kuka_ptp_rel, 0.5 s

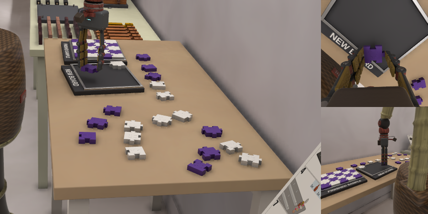R joints -10 0 37 117 -2 26 -57, 414 62 80, 0 -2 -100, 93 -36 1, 51. Torso joints 265. Base. Camera 667 -1633 659, -1 92 -39, 100 4 9

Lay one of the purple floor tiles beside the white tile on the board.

PTP_REL {A1 -14.03, A2 7.77, A3 -0.95, A4 -9.08, A5 0.39, A6 2.34, A7 51.45}
GRIP(46.6)
